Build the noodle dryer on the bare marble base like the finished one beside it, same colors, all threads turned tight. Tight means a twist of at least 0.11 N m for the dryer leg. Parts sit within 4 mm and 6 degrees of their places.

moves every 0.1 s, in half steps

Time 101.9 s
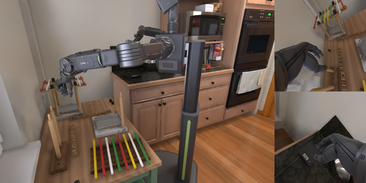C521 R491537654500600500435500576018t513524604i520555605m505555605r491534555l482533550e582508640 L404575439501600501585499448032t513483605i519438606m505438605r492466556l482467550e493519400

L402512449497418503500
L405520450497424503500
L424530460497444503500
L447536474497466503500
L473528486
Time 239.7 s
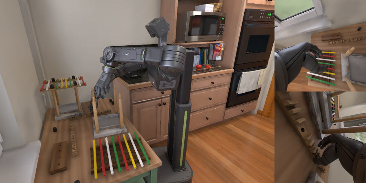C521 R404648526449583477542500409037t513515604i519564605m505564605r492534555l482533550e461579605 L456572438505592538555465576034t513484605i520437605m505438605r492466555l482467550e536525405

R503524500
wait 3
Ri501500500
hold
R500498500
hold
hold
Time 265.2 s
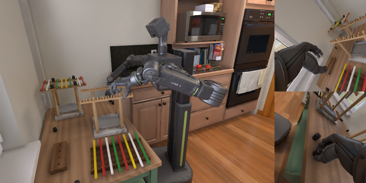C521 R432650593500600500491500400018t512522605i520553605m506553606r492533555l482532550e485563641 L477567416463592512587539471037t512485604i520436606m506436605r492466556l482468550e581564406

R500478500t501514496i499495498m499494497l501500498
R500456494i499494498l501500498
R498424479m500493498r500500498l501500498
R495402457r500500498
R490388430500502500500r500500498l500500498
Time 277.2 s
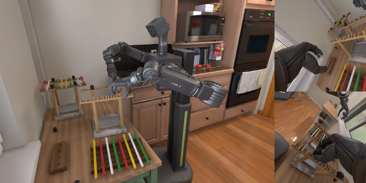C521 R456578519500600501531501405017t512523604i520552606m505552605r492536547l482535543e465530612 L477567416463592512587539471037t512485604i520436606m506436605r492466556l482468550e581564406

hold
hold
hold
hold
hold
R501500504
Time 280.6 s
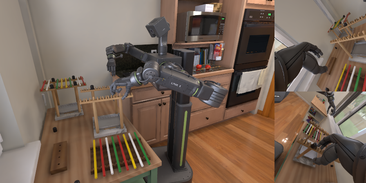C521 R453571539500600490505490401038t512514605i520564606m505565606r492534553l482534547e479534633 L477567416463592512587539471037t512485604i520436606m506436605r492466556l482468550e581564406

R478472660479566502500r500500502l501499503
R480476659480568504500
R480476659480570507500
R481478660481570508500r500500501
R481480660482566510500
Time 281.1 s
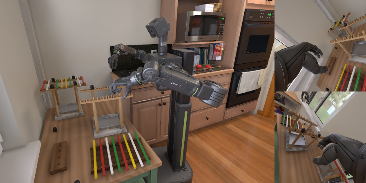C521 R448565573488596476457473414038t512513605i520564606m505565606r492534555l482533550e510554653 L477567416463592512587539471037t512485604i520436606m506436605r492466556l482468550e581564406

R480484659485562510500e605588513
R480492653488556510500e588576502
R483504640491548508500e569564494
R487520608495534507500
R490530572498520504500
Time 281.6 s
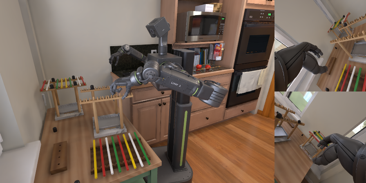C521 R443564604472592474430462440039t512513605i520564606m505565606r492534556l482533550e529570654 L477567416463592512587539471037t512485604i520436606m506436605r492466556l482468550e581564406

R494524536
hold
hold
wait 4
R502500499
hold
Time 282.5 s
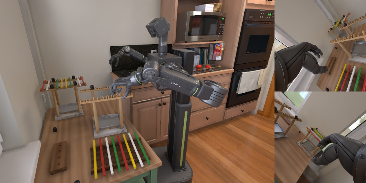C521 R442567608470592476428461442039t512513605i520564606m505565606r492534556l482533550e532572654 L477567416463592512587539471037t512485604i520436606m506436605r492466556l482468550e581564406

hold
hold
B500500499
B500500492
B499500480
B499499465
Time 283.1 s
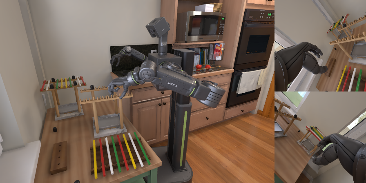C521 R445567612469592477426461445039t512513605i520564606m505565606r492534556l482533550e535572654 L473567419463592514586539467037t512485604i520436606m506436605r492466556l482468550e578564405

B499499451
R501500502 B499499439
B498499431
B498498427
B498498426
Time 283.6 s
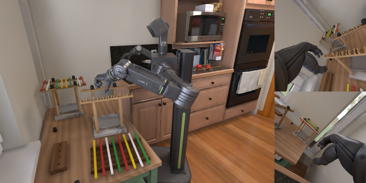C521 R465567634465592484416461462039t512513605i520564606m505565606r492534556l482533550e564572656 L452567440467592521577539450037t512485604i520436606m506436605r492466556l482468550e551564404

B498498427
B498499432
B498499440
B498499451
B499499464
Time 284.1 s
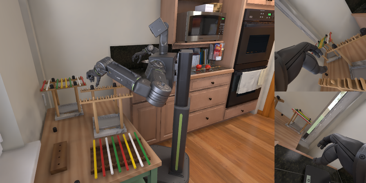C521 R495567654462592493409461483039t512513605i520564606m505565606r492534556l482533550e594572652 L434567469473592528563539433037t512485604i520436606m506436605r492466556l482468550e523564410

B500500479
B500500490
B501501488
B502503476
B504506461
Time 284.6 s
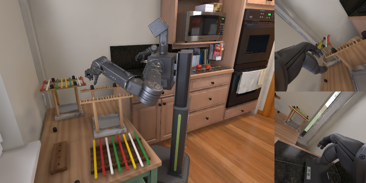C521 R503567658461592496408461490039t512513605i520564606m505565606r492534556l482533550e602572649 L430567478475592530558539428037t512485604i520436606m506436605r492466556l482468550e514564412

B505507448
B506508438
B507509430
B507510426
B507510425
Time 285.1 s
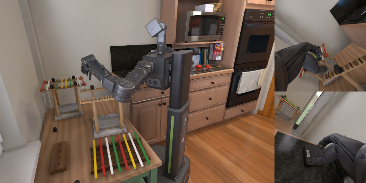C521 R527567664461592504408461510039t512513605i520564606m505565606r492534556l482533550e623572632 L417567504482592535541539418037t512485604i520436606m506436605r492466556l482468550e483564422

B507510427
B507509432
B506508440
B505506451
B503505464
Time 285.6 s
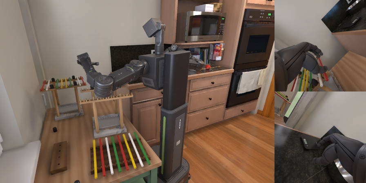C521 R555567664464592513414461532039t512513605i520564606m505565606r492534556l482533550e640572612 L409567536492592538520539410037t512485604i520436606m506436605r492466556l482468550e455564440

B502503479
hold
hold
hold
hold
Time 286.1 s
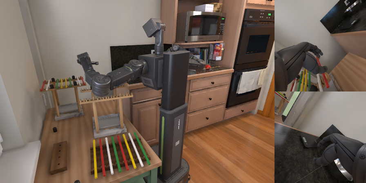C521 R558567664464592514414461534039t512513605i520564606m505565606r492534556l482533550e642572608 L409567539492592538518539410037t512485604i520436606m506436605r492466556l482468550e451564443

hold
L490492485500492500500
L476488465497480500500
L453502438496460498500
L436526415493444498500
L424550402495430497500e556508471
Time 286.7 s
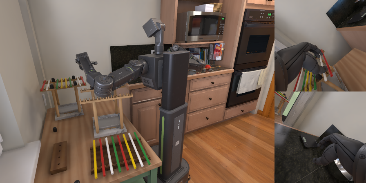C521 R558567664464592514414461534039t512513605i520564606m505565606r492534556l482533550e642572608 L401568530486593534535537414037t512485604i520436606m506436605r492466556l482468550e456564440

L423562397492420496500e555504472
L424566402493414495500e544498478
L427566407492412494500e527490485
L429564410494412492500e510494494
L430562415495412494500e493498504
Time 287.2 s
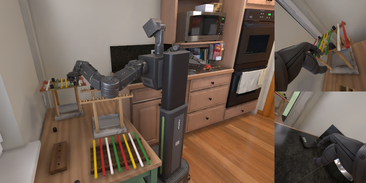C521 R558567664464592514414461534039t512513605i520564606m505565606r492534556l482533550e642572608 L385582509475595517581530450037t512485604i520436606m506436605r492466556l482468550e464564436

L432562416495412494500e478500511
L430562418496412493500e463500518
L431566419498412491500
L433572421498412491500
L437582422499412493500
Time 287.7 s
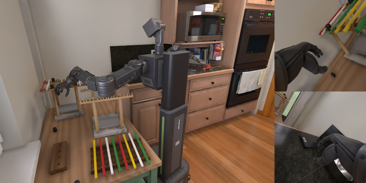C521 R558567664464592514414461534039t512513605i520564606m505565606r492534556l482533550e642572608 L371595492476597500597524503037t512485604i520436606m506436605r492466556l482468550e456563440

L439594425499412493500
L443612433502412493500
L450626440502414493500
L460632453503422495500
L472630466502434496500
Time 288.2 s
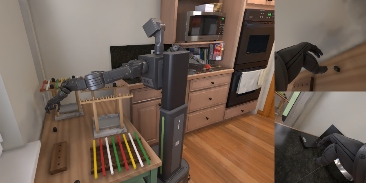C521 R558567664464592514414461534039t512513605i520564606m505565606r492534556l482533550e642572608 L359618477487599490576517562037t512485604i520436606m506436605r492466556l482468550e439560453

L485608479502454499500
L494580490500474500500
L500544494500488500500
hold
hold
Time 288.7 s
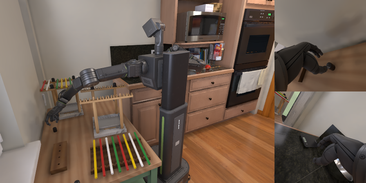C521 R558567664464592514414461534039t512513605i520564606m505565606r492534556l482533550e642572608 L356638473491599488557515581037t512485604i520436606m506436605r492466556l482468550e430559465

L502500499
hold
L500502500
L503514500
L504528499
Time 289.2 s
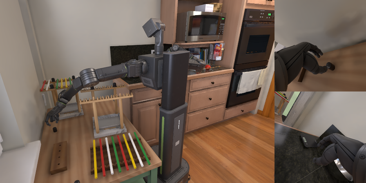C521 R558567664464592514414461534039t512513605i520564606m505565606r492534556l482533550e642572608 L356638473492599488557515581037t512485604i520436606m506436605r492466556l482468550e429559465

L504542499
L503548500
L503548500
L503540500
L502524499
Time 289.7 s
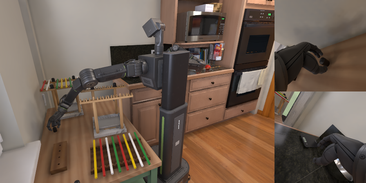C521 R558567664464592514414461534039t512513605i520564606m505565606r492534556l482533550e642572608 L356648473492599488557515581037t512485604i520436606m506436605r492466556l482468550e426561471

L502510499
hold
hold
hold
Lt501496501i500506500m500505501
L502500499m500505501
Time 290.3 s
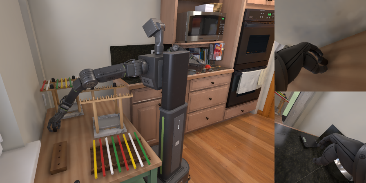C521 R558567664464592514414461534039t512513605i520564606m505565606r492534556l482533550e642572608 L356650473492599488557515581033t512484604i520439606m506438606r492466556l482468550e426562472

Lt500496500i500506500m500505500
L502500499t500495500i500506500m500506500
Lt500495500i500506500m500506500
Lt500496500i500506500m500506500
Lt500495500i500506500m500506500
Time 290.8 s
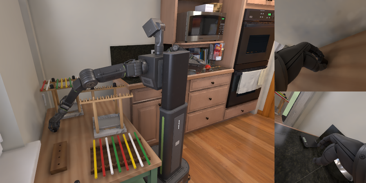C521 R558567664464592514414461534039t512513605i520564606m505565606r492534556l482533550e642572608 L356650473492599488557515581019t513479605i520447606m506446606r492466556l482468550e426562472

Lt500499499i500502499m500502499
Lt500494498i499503498m499503498r500500499
L502496499t501489497i499504498m499504497r500500498l500499498
L502480499t501486497i499505499m500505498r500500497l501500498
L502458499m500505498l501499498
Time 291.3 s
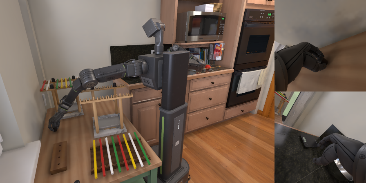C521 R558567664464592514414461534039t512513605i520564606m505565606r492534556l482533550e642572608 L356649473492599487557515581017t513477604i520448605m505447605r492466553l482467548e426562472

L503426497i499506498r500500498l501499498
L504400492m500506498r500500498
L505376488r500500498l500500498
L506368485
L505388488r500500498l500500498
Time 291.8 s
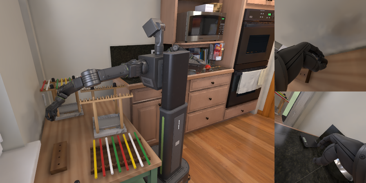C521 R558567664464592514414461534039t512513605i520564606m505565606r492534556l482533550e642572608 L357625472491599488557515581017t513477605i520448605m506447605r492466551l482467545e434558459

Re502500499 L504418492e519488476
Re502500499 L502442496e509476489
Re502500499 L502452499r500499498l500499499e503464497
Re502500499 L500454500e500460500
Re502500499 L501452502e501458502
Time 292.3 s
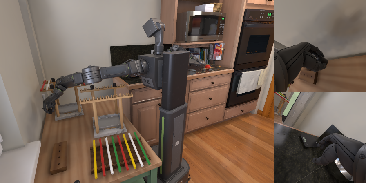C521 R558567664464592514414461534039t512513605i520564606m505565606r492534556l482533550e642572608 L357613471492599488557515581017t513477605i520448605m506447605r492465548l482466543e436553456

L500440503e500452506
L498428507e502436509
L496418511e499434514
L497426515e502440514
L499440514e500454513
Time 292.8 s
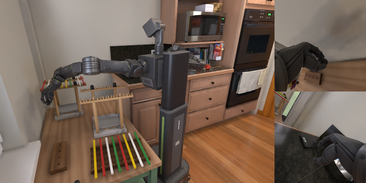C521 R558567664464592514414461534039t512513605i520564606m505565606r492534556l482533550e642572608 L356599472492599488557515581017t513477605i520448605m506447605r492465548l482465543e437541458

L499464508e502470509
hold
hold
hold
hold
B500500502
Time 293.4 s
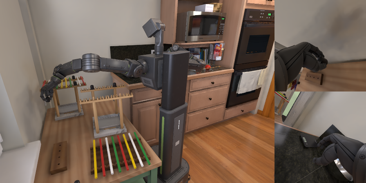C521 R558567664464592514414461534039t512513605i520564606m505565606r492534556l482533550e642572608 L356595473492599488557515581017t513477605i520448605m506447605r492465548l482465543e437537459

B499498510
B498496523
B496495537
L504498499 B495493549
B494491559
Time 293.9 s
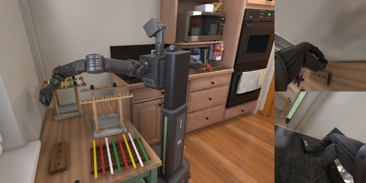C521 R549567665463592511412461527039t512513605i520564606m505565606r492534556l482533550e636572617 L363595459493599487550515585017t513477605i520448605m506447605r492465548l482465543e446537449

B494490567
B493489572
B493488576
B492488579
B493488578
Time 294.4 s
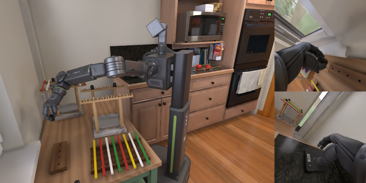C521 R517567662461592500408461501039t512513605i520564606m505565606r492534556l482533550e616572640 L397595411497599486524515596017t513477605i520448605m506447605r492465548l482465543e477537427

B493489575
B494490569
B494491562
B495492552
B496494541
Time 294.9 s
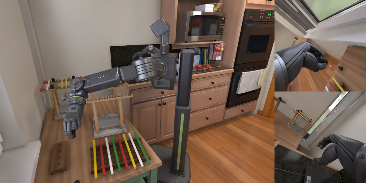C521 R492567652462592491410461479039t512513605i520564606m505565606r492534556l482533550e592572654 L435595380500599485500515599017t513477605i520448605m506447605r492465548l482465543e509537414

B497496529
B498497516
B500499508
B502501511
B503502523
